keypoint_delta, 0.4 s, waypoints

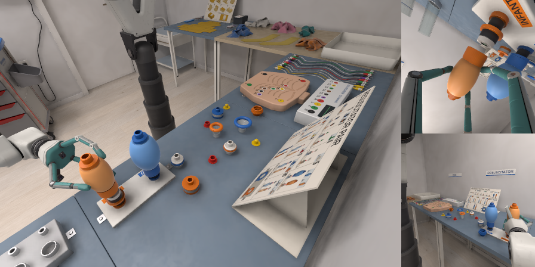R -276 380 297, 92 2 -39, 39 -2 92, 72, tips 0 -48 199, 35 17 199, -35 19 199. Base. Camera 540, -4 67 74, 100 6 0

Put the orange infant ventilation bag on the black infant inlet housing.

R499515503505501513493502485t500520498i490487497m511485497 B500500500
